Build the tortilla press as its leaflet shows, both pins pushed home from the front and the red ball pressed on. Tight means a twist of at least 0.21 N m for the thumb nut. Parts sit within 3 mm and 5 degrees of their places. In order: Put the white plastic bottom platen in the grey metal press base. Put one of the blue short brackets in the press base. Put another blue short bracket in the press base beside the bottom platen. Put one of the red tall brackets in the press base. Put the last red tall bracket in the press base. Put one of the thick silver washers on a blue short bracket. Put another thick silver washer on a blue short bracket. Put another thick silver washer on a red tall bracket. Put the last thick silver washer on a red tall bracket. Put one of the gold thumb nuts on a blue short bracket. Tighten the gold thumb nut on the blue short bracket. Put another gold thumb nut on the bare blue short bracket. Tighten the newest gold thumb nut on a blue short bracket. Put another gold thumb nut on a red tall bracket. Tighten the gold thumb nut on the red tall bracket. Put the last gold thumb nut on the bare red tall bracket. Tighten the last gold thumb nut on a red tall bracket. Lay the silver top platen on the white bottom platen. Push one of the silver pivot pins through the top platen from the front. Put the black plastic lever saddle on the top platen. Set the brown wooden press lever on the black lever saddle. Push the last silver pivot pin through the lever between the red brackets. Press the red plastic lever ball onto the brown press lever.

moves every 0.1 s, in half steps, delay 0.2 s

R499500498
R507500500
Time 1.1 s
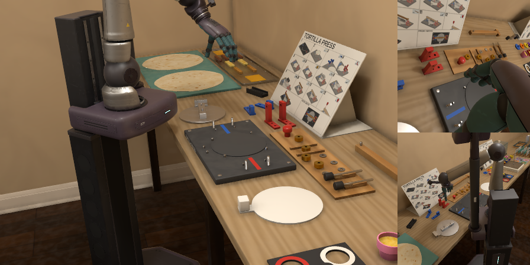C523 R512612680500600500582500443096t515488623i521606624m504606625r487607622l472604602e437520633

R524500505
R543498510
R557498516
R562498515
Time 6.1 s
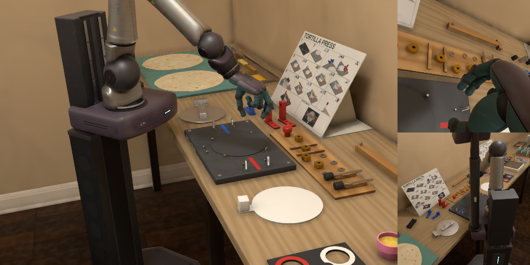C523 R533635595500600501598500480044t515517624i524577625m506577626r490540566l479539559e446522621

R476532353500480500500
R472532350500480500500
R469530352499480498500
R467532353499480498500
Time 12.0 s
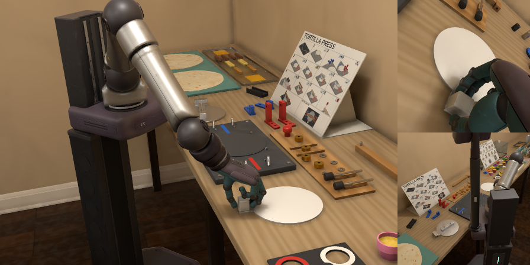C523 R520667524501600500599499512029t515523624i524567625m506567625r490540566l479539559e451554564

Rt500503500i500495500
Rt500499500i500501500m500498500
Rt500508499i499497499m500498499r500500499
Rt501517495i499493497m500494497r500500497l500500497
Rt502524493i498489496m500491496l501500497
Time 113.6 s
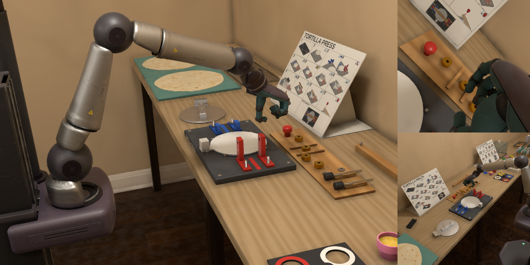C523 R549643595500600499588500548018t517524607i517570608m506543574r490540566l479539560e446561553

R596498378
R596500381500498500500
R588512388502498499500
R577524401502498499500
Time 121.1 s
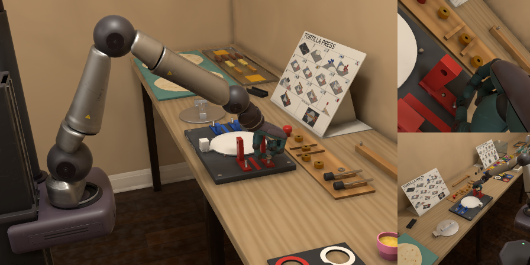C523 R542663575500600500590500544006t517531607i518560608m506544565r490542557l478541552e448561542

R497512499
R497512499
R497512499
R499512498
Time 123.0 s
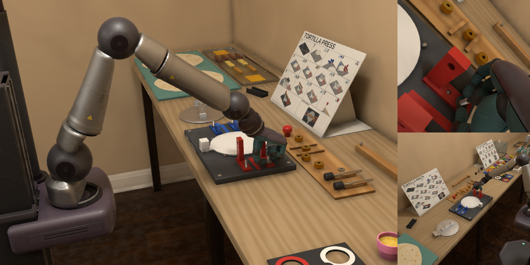C523 R542667575500600500590500544009t518529607i518562608m506544565r490542557l478541552e451562542

Rt500500499i500501500m500500506r500497504l500498503
Rm500500504r500498504l500499503
hold
Rm500500502r500500502l501500502
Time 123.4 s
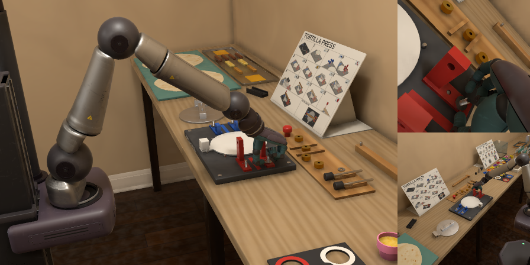C523 R542667575500600500590500544018t517524607i517570608m506543571r491540561l479539555e451562542

Rr500500502
Rl500500501
Rl500501501
R499488498r499501501
R499468498
R511448496500502500500
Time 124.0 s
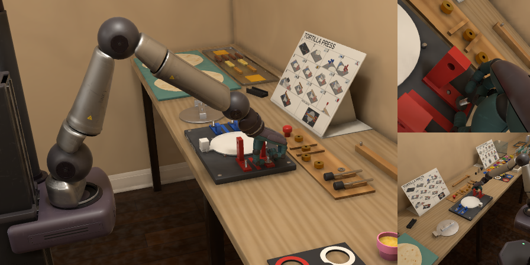C523 R542667575500600500590500544018t517523607i517570608m506543574r491539565l479538559e451562542

R533438490500504500500
R567446480500508500500
R599468471500512500500
R621488466500514500500
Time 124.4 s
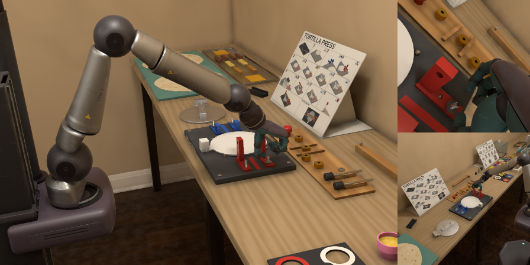C523 R544660575500600500590500544018t517523607i517570608m506543574r490540566l479539559e448561542

R631500464502514499500
R630502465501514497500
R621502466501514497500
R606500472499512498500
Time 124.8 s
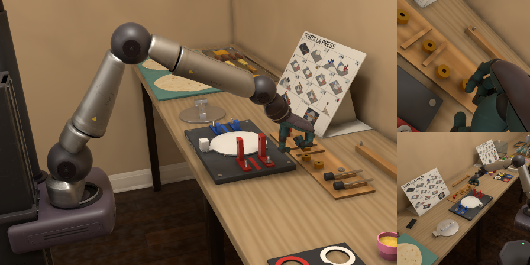C523 R563656570499600500593501537018t517523607i517570608m506543574r490540566l479539559e459568544

R589500474499510498500
R571500480499508498500
R555500483
R535498489502504499500
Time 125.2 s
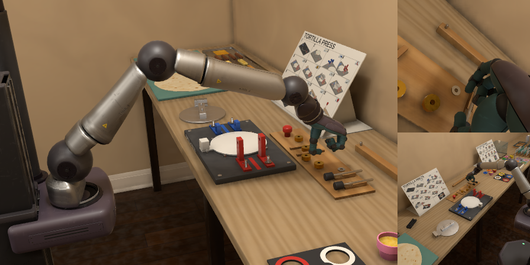C523 R584657564499600500596501529018t517523607i517570608m506543574r490540566l479539559e475582546

R518498495
hold
hold
hold
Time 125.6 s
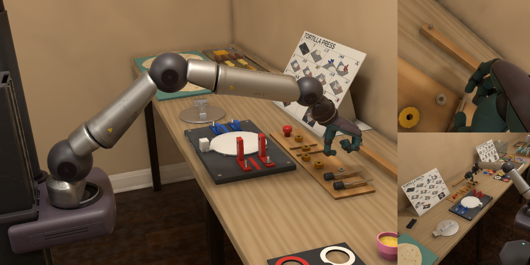C523 R590657563500600500596500527018t517523607i517570608m506543574r490540566l479539559e478586545

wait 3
R498498501
hold
hold
R501518511
R505538520
R506560527
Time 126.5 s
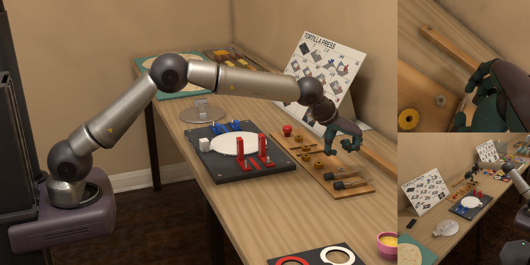C523 R591657563500600500596500527018t517523607i517570608m506543574r490540566l479539559e478586546

R505566520499498498500
R501558511
R500546504
R498526501500500500500
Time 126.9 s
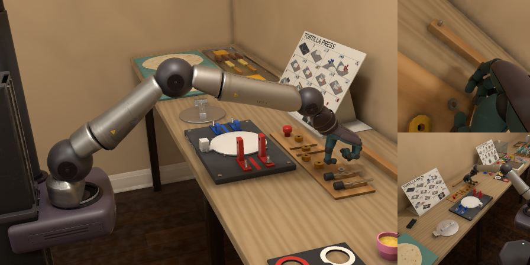C523 R592667567500600500596500528018t517523607i517570608m506543574r490540566l479539559e481590547

hold
hold
R499498498
hold
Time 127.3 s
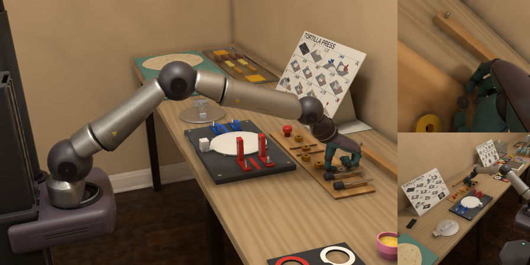C523 R592672567500600500596500528018t517523607i517570608m506543574r490540566l479539559e482592548

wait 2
R497500499
R497502499
Rt501505500i501495500
hold
Ri500495500
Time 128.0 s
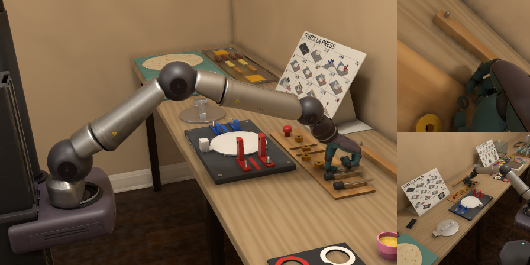C523 R592672567500600500596500528018t517524607i517570608m506543574r490540566l479539559e482592548

Rt500502500i500495500
Ri501495500
Rt500502500i501495500
Rt500503500i501495500
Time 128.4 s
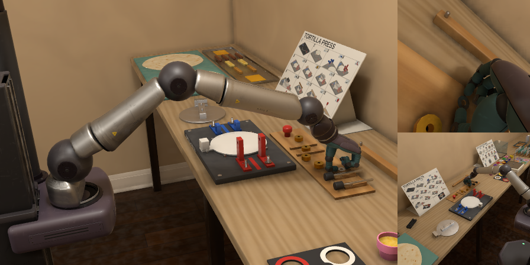C523 R592672567500600500596500528010t518529607i518564608m506543574r490540566l479539559e483592548

Rt500504500i500495500
Rt500501499i500498499m500500499
Rt500503497i500497497m500500497r500500497l500500498
hold
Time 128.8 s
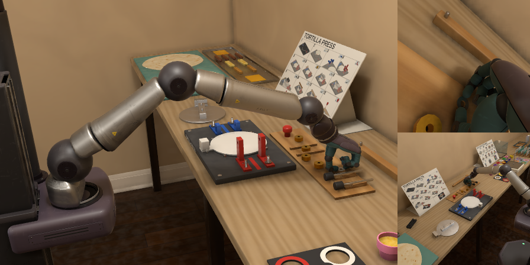C523 R592672567500600500596500528007t517530608i518561609m506543574r490540566l479539559e482592548

Rt501505498i501495499m500500497r500500497l501500497
R499500498m500500497r500500497
Rm500500497l501501498
Rm500500497r500500497l500500498
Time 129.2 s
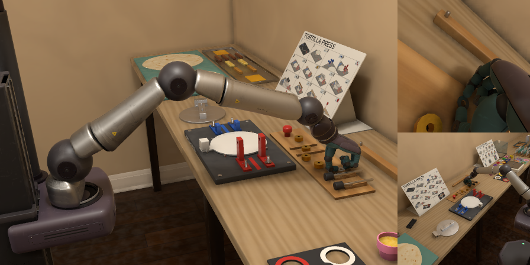C523 R592672567500600500596500528007t518530607i518561608m506544571r490540563l479539557e482592548

hold
R499496498m500500497r500501497l500500498
R497484499
R497466499
R489438501i501494497m500501498r500501499l500501499
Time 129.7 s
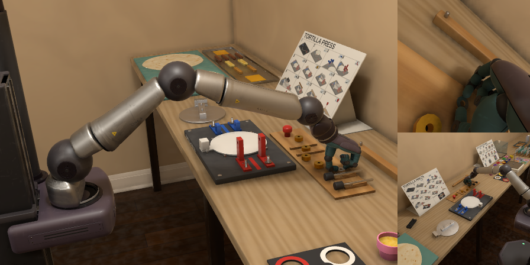C523 R592672567500600500596500528007t518530607i518561608m506544567r490540559l479540554e482592548

R475420500500498500500
R439422502500494500500
R403436504500492500500
R373460508500490500500
